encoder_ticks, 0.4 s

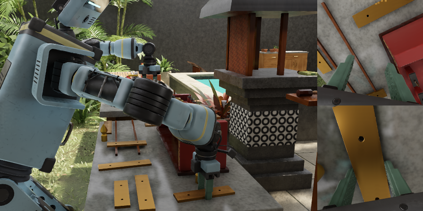R joints 104 76 -104 101 81 -64 41, 426 -462 12, 0 1 -100, -23 -97 -1, 48. L joints 131 38 -104 71 102 -88 -118, 618 296 240, 0 0 -100, 50 -86 1, 53. Torso joints 400. Base. Camera -147 -1200 506, 47 86 -22, 88 -48 -1
3229,2909,864,3202,2972,1318,2519,48,3537,2478,865,2852,3210,1046,701,53,400,0,0,2048

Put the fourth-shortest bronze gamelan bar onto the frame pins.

3281,2931,917,3254,2998,1217,2535,38,3537,2479,865,2853,3209,1046,700,53,400,0,0,2048
